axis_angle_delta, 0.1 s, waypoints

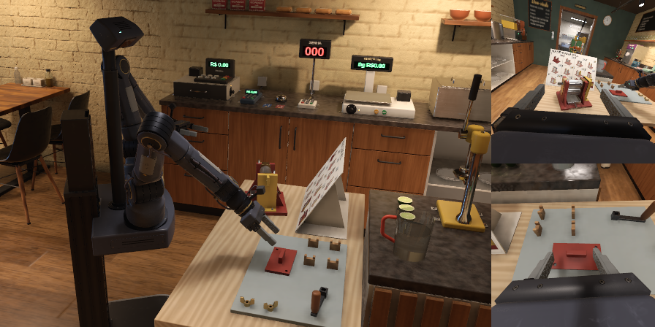R 453 -451 103, 66 -34 -67, -43 -90 4, 76. L 326 203 266, 82 -57 -7, -56 -82 11, 110. Base. Camera -22 -1740 886, 26 90 -36, 96 -27 3

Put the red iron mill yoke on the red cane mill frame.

right position: 0.0 -0.8 -2.3; rotation: 0.16 -0.46 -0.87 5.7
left position: 0.1 0.0 0.0; rotation: -0.38 -0.79 0.48 0.1
base: 0.0 0.0 0.0
